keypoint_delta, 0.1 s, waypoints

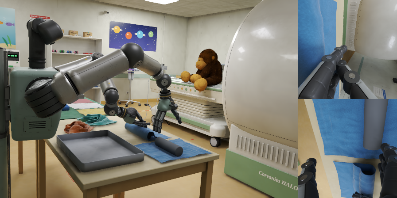R 119 326 1321, 17 98 11, -83 20 -52, 126, tips 0 -76 145, 23 74 147, 0 74 147, -23 74 147. L -3 347 1481, 79 35 50, 30 -94 18, 0, tips 0 -22 142, 23 -9 155, 0 -33 158, -23 -10 155. Base. Camera 1233, 1 15 99, 100 -5 0

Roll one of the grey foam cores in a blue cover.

R500500500t500500500i500500500m500499500r500500500 L487497490499500501499500501t500486491i500500500m500536494r500499500 B500500500
